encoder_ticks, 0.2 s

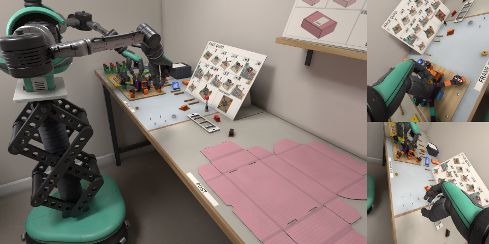R joints 91 101 -84 117 115 -62 -40, 385 -365 186, 1 0 -100, 64 77 1, 23, tips 15 28 124, 23 66 125, 6 66 125, -10 41 66, -21 39 60. L joints 94 48 -101 128 48 -61 64, 421 40 109, 2 0 -100, -88 47 -2, 7, tips 14 -35 124, 23 -58 125, 6 -55 124, -10 -43 56, -22 -42 51. Torso joints 292. Base. Camera 62 -1199 494, 41 79 -47, 89 -46 -1
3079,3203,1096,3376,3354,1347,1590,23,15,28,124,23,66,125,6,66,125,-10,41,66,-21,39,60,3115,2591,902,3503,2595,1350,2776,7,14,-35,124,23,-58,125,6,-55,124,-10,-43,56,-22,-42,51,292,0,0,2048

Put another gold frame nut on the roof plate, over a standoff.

3079,3202,1096,3376,3354,1347,1590,24,15,28,124,23,66,125,6,66,125,-10,40,66,-21,39,60,3109,2594,901,3503,2589,1358,2779,0,14,-46,121,22,-52,123,6,-50,122,-11,-43,56,-22,-42,51,292,0,0,2048
